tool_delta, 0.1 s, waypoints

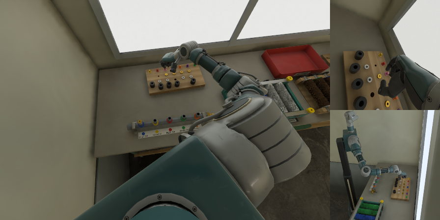R 18 643 557, 0 100 1, -83 0 55, 18, tips 17 23 107, 17 70 108, 6 43 74, -10 40 66, -21 39 59. Base. Head -34 66. Camera 755, 0 91 40, 100 0 0

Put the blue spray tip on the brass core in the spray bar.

R430510517500499514500t500500500m500500500r500500500l500500500 B500500500 E501499
